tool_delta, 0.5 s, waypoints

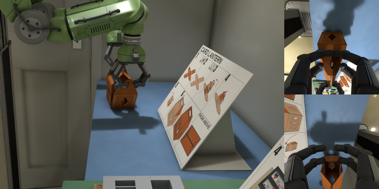R -26 312 1013, -1 100 4, -97 0 -24, 16, tips 18 -19 129, 18 13 128, -18 23 130, -18 -23 130. L -80 300 1241, 8 95 -30, 97 -1 24, 0, tips 18 9 130, 18 -4 130, -18 -7 131, -18 9 130. Base. Camera 436, 2 31 95, 100 -6 0

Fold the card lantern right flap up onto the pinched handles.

R430500478499482500505t500501501i500506502m500496500r500504500 L500500501500500500500t500498499i500502499m500504498r500496498 B500500500
